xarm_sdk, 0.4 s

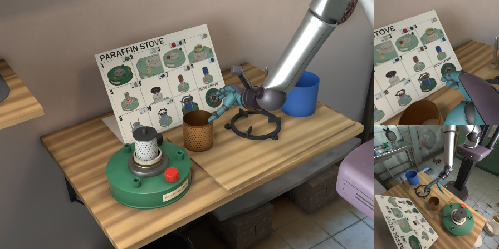R 655 116 149, 53 56 -64, 73 -69 0, 96, tips 15 -28 114, 21 120 116, 4 120 117, -12 119 114, -28 110 99. Base. Camera -318 747 868, 73 -40 -56, -51 -86 -4
arm.set_servo_cartesian([655.3, 115.9, 148.6, 179.9, -50.4, 46.7])
arm.set_gripper_position(850)
arm.move_thumb(14.8, -28.1, 114.1)
arm.move_index(20.9, 119.7, 115.5)
arm.move_middle(4.1, 119.6, 117.4)
arm.move_ring(-12.3, 119.4, 113.9)
arm.move_little(-28.4, 109.6, 98.5)
base.move(0.0, 0.0, 0.0)

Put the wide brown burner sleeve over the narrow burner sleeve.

arm.set_servo_cartesian([666.0, 127.9, 131.6, 180.0, -50.2, 46.1])
arm.move_thumb(15.0, -19.1, 119.2)
arm.move_index(20.8, 110.1, 121.8)
arm.move_middle(4.1, 110.7, 123.3)
arm.move_ring(-12.3, 111.2, 119.1)
arm.move_little(-28.4, 108.4, 99.4)
